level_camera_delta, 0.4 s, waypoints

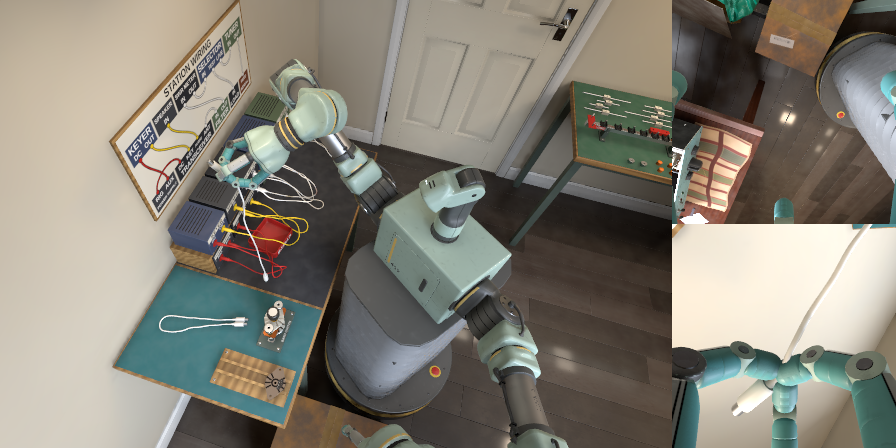R -193 618 519, -82 53 -23, 36 15 -92, 0, tips 0 -11 132, 2 1 131, -7 5 130. L 115 880 36, 0 100 0, -59 0 81, 142, tips 0 82 147, 71 -41 147, -71 -41 147. Base. Camera 1190, 4 83 56, 100 -5 0

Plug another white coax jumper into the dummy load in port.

R500500500500500500509t500515487i481490480m518489483 L500500499 B500500464
